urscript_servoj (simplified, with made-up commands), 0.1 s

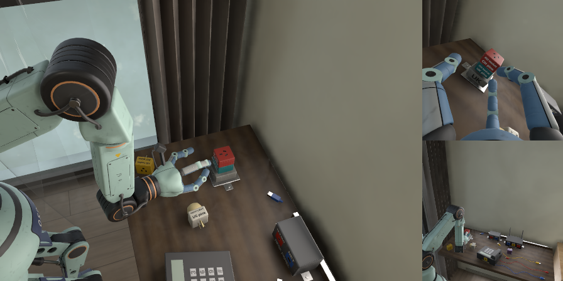R joints 28 48 132 -30 -86 84, 500 -155 95, 98 3 -20, 5 -99 9, 53, tips 0 -69 147, 15 8 147, -15 9 146. Torso joints 268. Base. Camera 210 -587 847, 37 51 -78, 84 -54 4
servoj([0.4901, 0.8392, 2.2975, -0.5190, -1.5052, 1.4746])
rq_move(160)
set_thumb([0.000, -0.069, 0.147])
set_index([0.015, 0.008, 0.147])
set_middle([-0.015, 0.009, 0.146])
set_torso([0.268])
set_base([0.000, 0.000, 0.0000])

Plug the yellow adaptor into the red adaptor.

servoj([0.5653, 0.7747, 2.3272, -0.7185, -1.3834, 1.4545])
rq_move(159)
set_index([0.015, 0.008, 0.146])
set_base([0.000, 0.000, -0.0004])
